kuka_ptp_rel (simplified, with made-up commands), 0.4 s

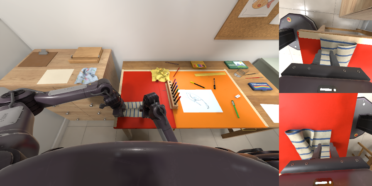R joints -9 -4 -25 111 -1 -101 -66, 369 -31 776, 0 14 -99, -100 -1 0, 27. L joints 63 45 -89 110 -72 -20 61, 376 120 776, 0 -14 -99, 100 1 0, 27. Torso joints 710. Base. Head 0 56. Camera 125 1 1409, 56 0 -83, 0 -100 0

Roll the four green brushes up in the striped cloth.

R: PTP_REL {A1 0.03, A2 -0.07, A3 0.36, A4 -1.12, A5 -0.09, A6 1.08, A7 -0.27}
L: PTP_REL {A1 -0.70, A2 -0.45, A3 -0.38, A4 -1.19, A5 1.01, A6 -0.49, A7 -1.02}
